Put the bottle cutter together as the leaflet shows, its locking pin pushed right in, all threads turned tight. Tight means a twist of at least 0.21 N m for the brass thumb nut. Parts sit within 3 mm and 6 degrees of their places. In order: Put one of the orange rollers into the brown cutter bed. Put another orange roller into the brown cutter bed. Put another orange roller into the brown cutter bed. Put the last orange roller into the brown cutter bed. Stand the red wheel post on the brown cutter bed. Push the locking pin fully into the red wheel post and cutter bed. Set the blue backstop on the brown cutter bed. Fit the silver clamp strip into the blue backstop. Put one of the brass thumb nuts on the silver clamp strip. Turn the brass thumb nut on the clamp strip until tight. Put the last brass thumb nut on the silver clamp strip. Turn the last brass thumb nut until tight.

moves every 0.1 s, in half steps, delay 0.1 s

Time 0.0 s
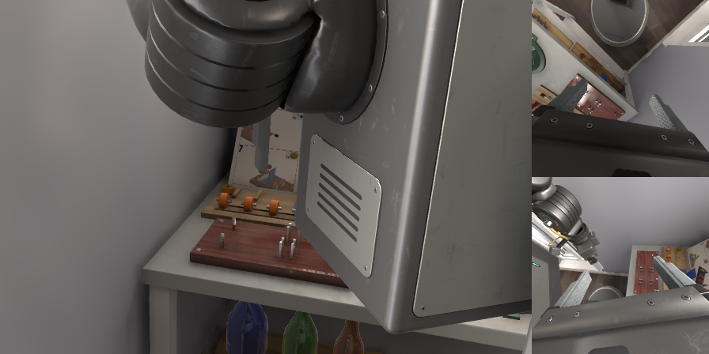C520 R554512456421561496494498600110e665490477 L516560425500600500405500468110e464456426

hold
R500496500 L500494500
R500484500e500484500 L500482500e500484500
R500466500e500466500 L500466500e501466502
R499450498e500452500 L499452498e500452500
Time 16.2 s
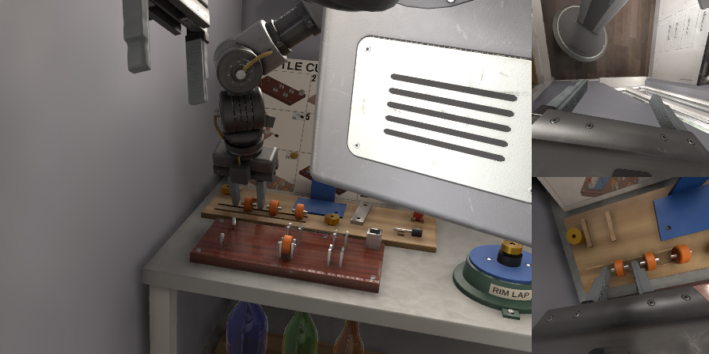C520 R498618526509594534597500474039e537512499 L477535410512584448461456419110e463442389

R502500499
hold
hold
R500500500500500500478
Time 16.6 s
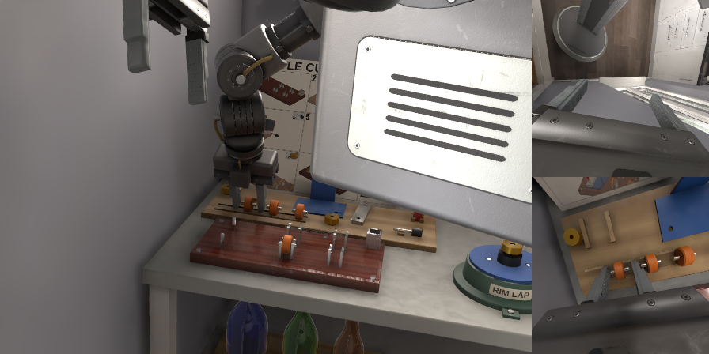C520 R498618526509594534597500474039e537512499 L477535410512584448461456419110e463442389

hold
hold
hold
R501488496
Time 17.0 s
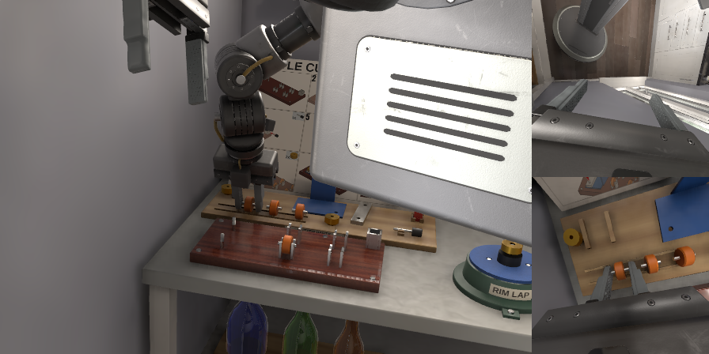C520 R498618526509594534597500474029e537512499 L477535410512584448461456419110e463442389

R504468491
R515450473
R535440446
R550444419e533454528
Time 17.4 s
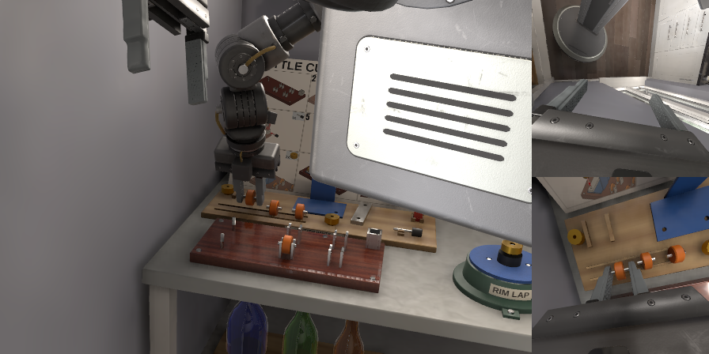C520 R500611522509594534597500474029e542506504 L477535410512584448461456419110e463442389

R558456406499498498500
R561470401
R560486404499498498500
R552504419
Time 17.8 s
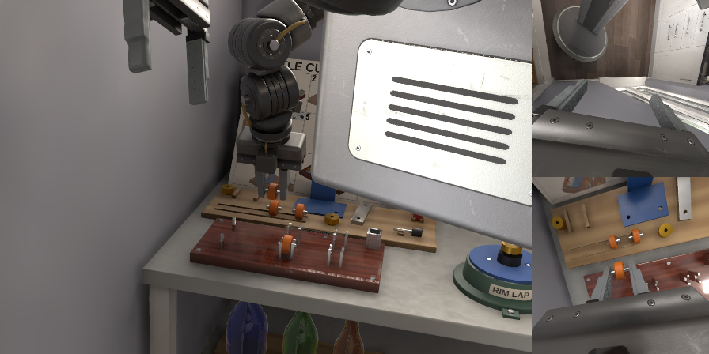C520 R512603504508594534597501476029e545502506 L477535410512584448461456419110e463443389

R537520440e488512493
R523526462e483508490
R510526483e483504490
R505518495500498500500e490502495
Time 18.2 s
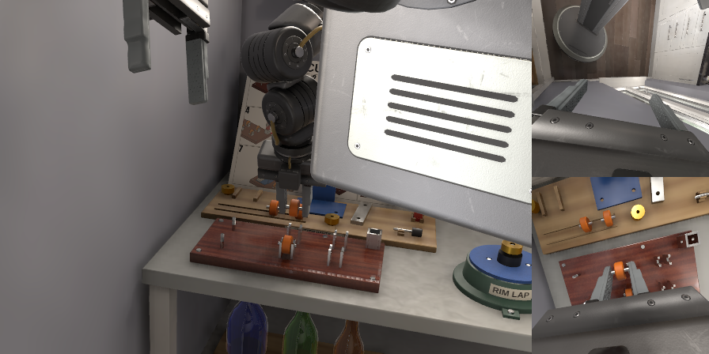C520 R518607493509594534597500476029e542504504 L477535410512584448461456419110e463442389

R500508500
hold
hold
hold
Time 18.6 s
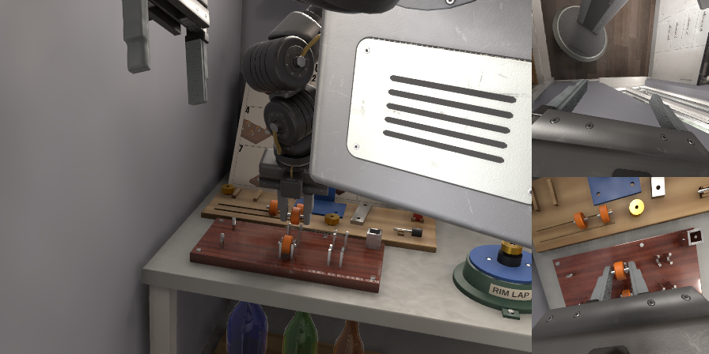C520 R519608493508594534597500477029e542504504 L477535410512584448461456419110e463442389

hold
R498502501
R499504502500502500500
R500508500
R500510500
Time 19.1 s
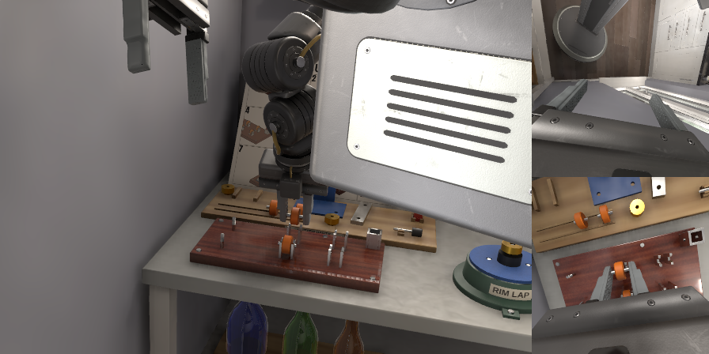C520 R518609493508594534597500476029e542504504 L477535410512584448461456419110e463442389

R500512500
R500512500
R500512500
R500510500
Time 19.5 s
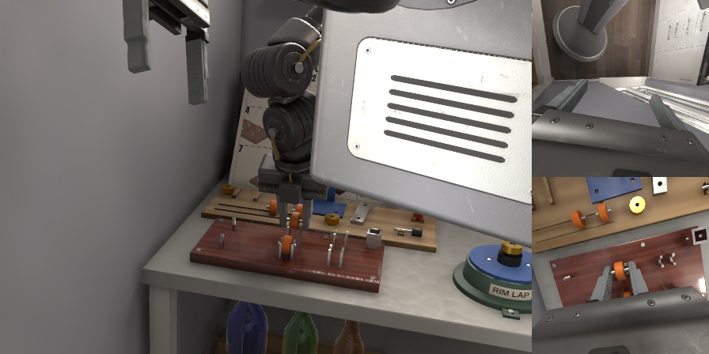C520 R518611493508594534597500476029e542506504 L477535410512584448461456419110e463442389

R500510500
R501512498
R501512498
R500510500
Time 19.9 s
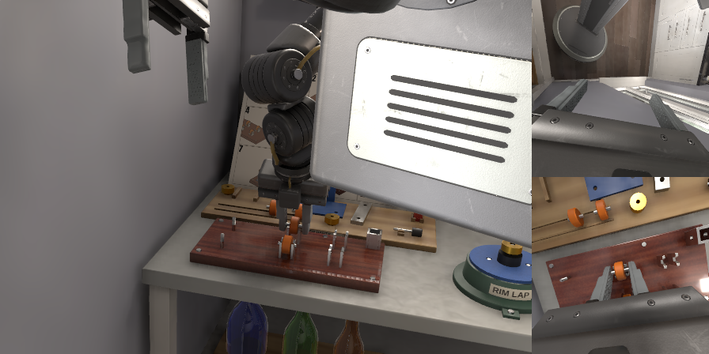C520 R518613493508594534597500476029e542508503 L477535410512584448461456419110e463442389

hold
R500502500
hold
hold
R500500500500500500510
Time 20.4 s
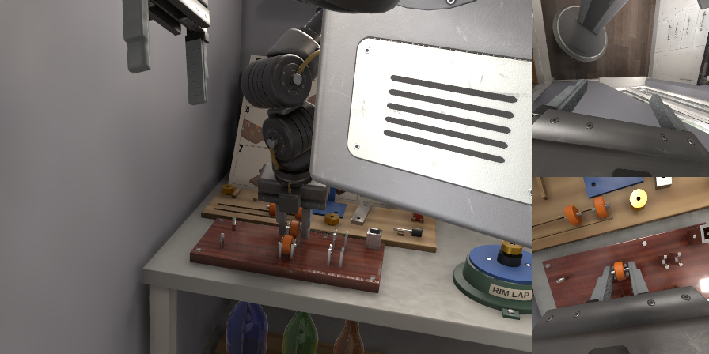C520 R518615493508594534597500476029e542509503 L477535410512584448461456419110e463442389

hold
hold
hold
hold
R498482494
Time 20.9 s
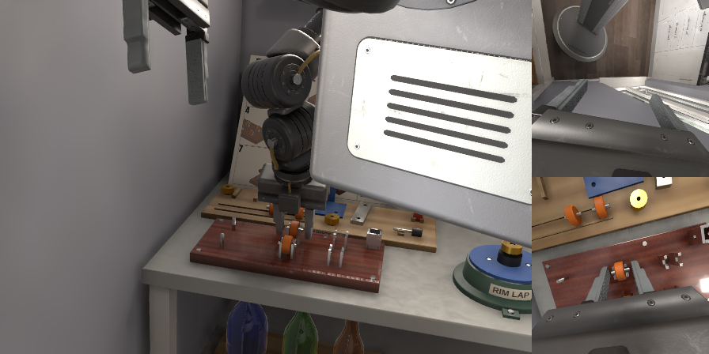C520 R518615493508594534597500476039e542509503 L477535410512584448461456419110e463442389

R497460488
R486446516
R475446559498500501500
R469462596e531456522
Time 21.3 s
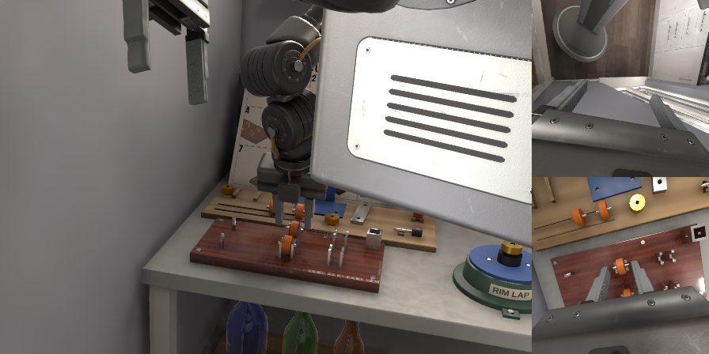C520 R516607495508594534597500476039e544502505 L477535410512584448461456419110e463442389

R468484613498502501500e525472516
R471506604
R478520581
R487526548
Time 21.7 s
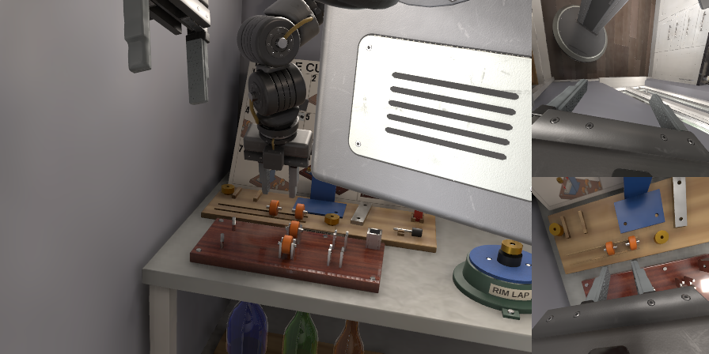C520 R511605516508594533597500475039e547499508 L477535410512584448461456419110e463442389

R496524522
R500516506e506518500
R502508501500500500500
hold
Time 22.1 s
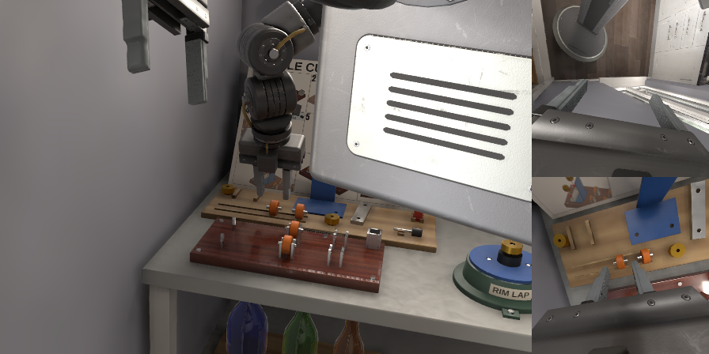C520 R509609520508594533597500475039e547502507 L477535410512584448461456419110e463442389

hold
hold
hold
hold
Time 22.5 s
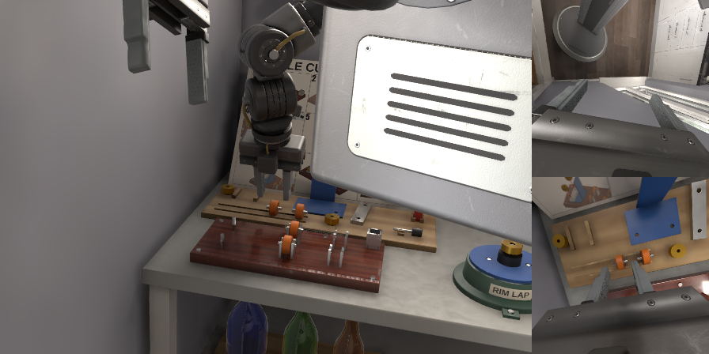C520 R510609520508594533597500475039e548503507 L477535410512584448461456419110e463442389

R499498498
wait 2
R501520504500498500500
R502540508500496500500
R505548511
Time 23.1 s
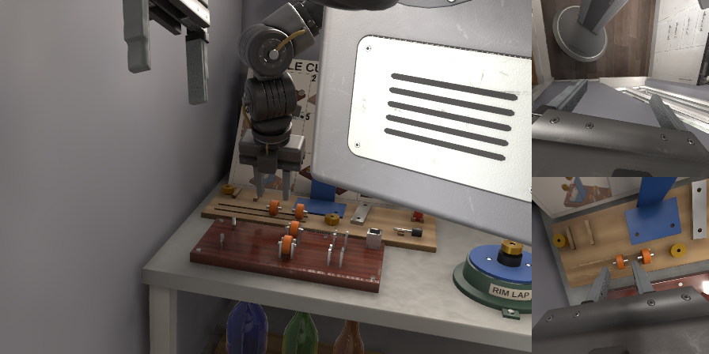C520 R509610520508594533597500475039e548503507 L477535410512584448461456419110e463442389

R501538512
R502522508
hold
hold
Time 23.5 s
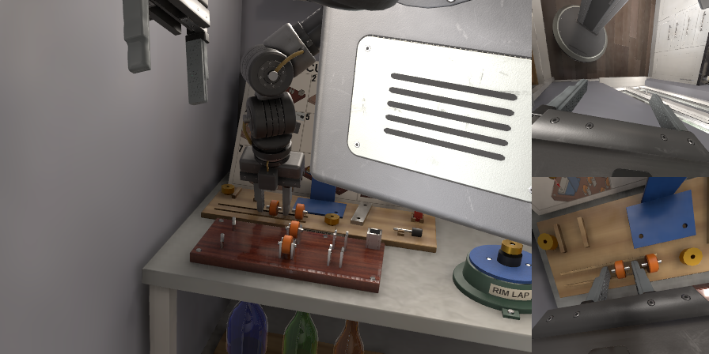C520 R510618523508594533597500477039e547509506 L477535410512584448461456419110e463442389

hold
R500500500
R500500500500500500478
hold
R500500500
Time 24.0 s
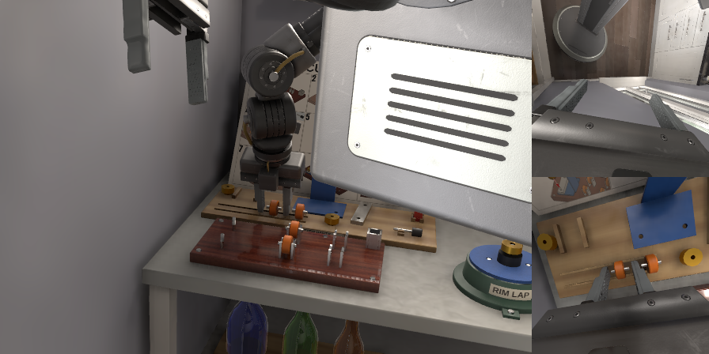C520 R510618523508594533597500477039e547509506 L477535410512584448461456419110e463442389

hold
hold
hold
R503488495
